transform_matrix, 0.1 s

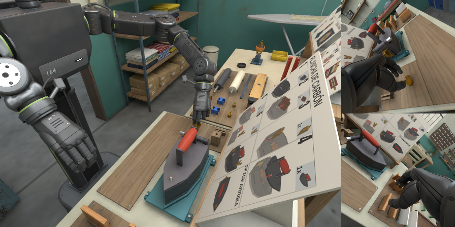R 456 -245 206, 0 0 -100, 100 0 0, 39, tips 13 13 104, 18 65 106, 4 65 106, -11 65 102, -23 67 92. L 581 158 58, 0 0 -100, -29 96 0, 19, tips 13 -24 104, 20 -55 105, 5 -55 105, -9 -34 55, -18 -33 50. Base. Camera 773 -391 533, -39 69 -61, 88 47 -4
right matrix: 0.005 1.000 -0.003 0.456 1.000 -0.005 -0.005 -0.245 -0.005 -0.003 -1.000 0.206; gripper: 0.039; thumb: 0.013 0.013 0.104; index: 0.018 0.065 0.106; middle: 0.004 0.065 0.106; ring: -0.011 0.065 0.102; little: -0.023 0.067 0.092
left matrix: -0.956 -0.293 -0.004 0.581 -0.293 0.956 -0.001 0.158 0.004 0.001 -1.000 0.058; gripper: 0.019; thumb: 0.013 -0.024 0.104; index: 0.020 -0.055 0.105; middle: 0.005 -0.055 0.105; ring: -0.009 -0.034 0.055; little: -0.018 -0.033 0.050
base: 0.000 0.000 0.000

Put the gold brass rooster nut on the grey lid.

right matrix: 0.005 1.000 -0.003 0.456 1.000 -0.005 -0.004 -0.245 -0.004 -0.003 -1.000 0.206; gripper: 0.040
left matrix: -0.958 -0.287 0.003 0.582 -0.287 0.958 0.003 0.157 -0.003 0.002 -1.000 0.028; gripper: 0.015; thumb: 0.013 -0.028 0.103; index: 0.020 -0.054 0.105; middle: 0.005 -0.053 0.105
